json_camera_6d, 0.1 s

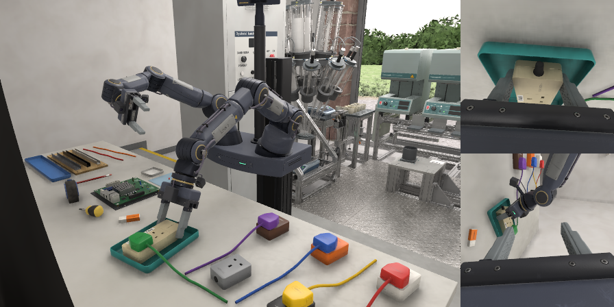R -279 -107 1065, 64 52 -57, 29 -85 -45, 72. L -165 206 903, -26 96 -10, 81 16 -56, 66. Camera 502, -3 -95 -32
{"right": {"position": [-0.279, -0.107, 1.065], "rotation": [0.716, -0.124, 0.687, 0.286, -0.846, -0.451], "gripper": 0.072}, "left": {"position": [-0.165, 0.206, 0.903], "rotation": [0.523, 0.224, 0.823, 0.812, 0.162, -0.560], "gripper": 0.066}}

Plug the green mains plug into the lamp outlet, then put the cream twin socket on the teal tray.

{"right": {"position": [-0.279, -0.107, 1.066], "rotation": [0.716, -0.124, 0.687, 0.286, -0.845, -0.451], "gripper": 0.072}, "left": {"position": [-0.165, 0.209, 0.904], "rotation": [0.521, 0.228, 0.822, 0.812, 0.162, -0.560], "gripper": 0.056}}
